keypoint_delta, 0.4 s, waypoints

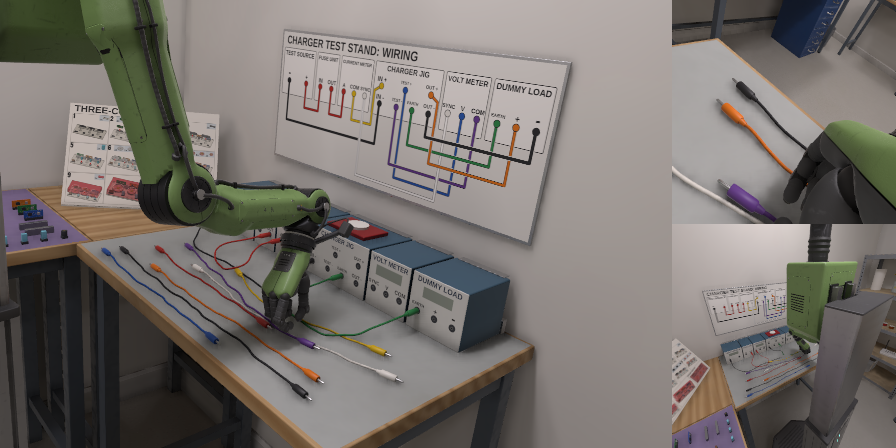R -22 511 955, 18 98 3, -48 12 -87, 6, tips 17 32 106, 18 62 108, 6 43 74, -10 40 66. Base. Camera 536, 3 31 95, 99 -11 0

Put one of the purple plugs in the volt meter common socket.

R518530503479505477481499486t500500500i500500500m500500500r500500500 B500500500
